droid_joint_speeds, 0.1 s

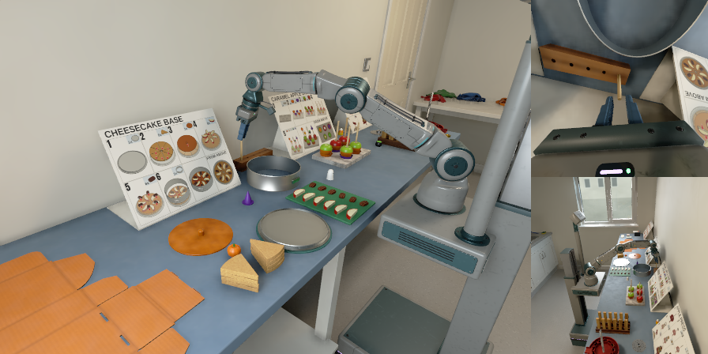R joints -28 57 -20 39 19 70 -10, 755 277 144, 25 11 -96, -42 91 0, 22. Torso joints 481. Base. Camera -162 1148 544, 61 -68 -42, -73 -68 3

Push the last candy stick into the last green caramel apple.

[-0.02, 0.00, 0.02, 0.20, 0.00, -0.20, -0.03, 0.80, 0.000, 0.000, 0.000, 0.00]
